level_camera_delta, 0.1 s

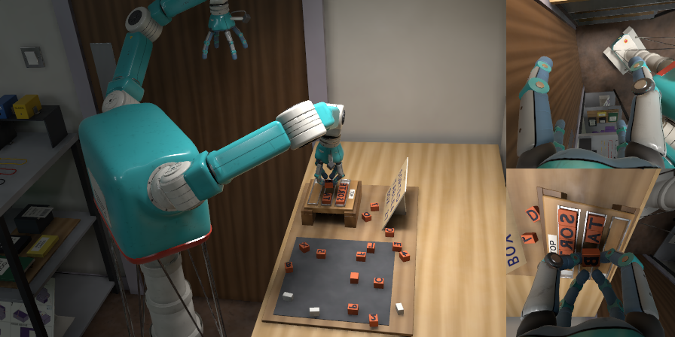R 120 969 1588, -6 99 9, -66 -11 75, 20, tips 0 -22 123, 24 0 122, 0 12 118, -12 0 118. L -165 674 1962, 0 100 0, 44 0 -90, 126, tips 0 73 123, 73 0 123, 0 -73 123, -73 0 123. Base. Camera 1092, -5 50 87, 99 11 0

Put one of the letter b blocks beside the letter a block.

R501508503500516502486t500507497i488500495m500500500r500500500 L500500500 B500500500
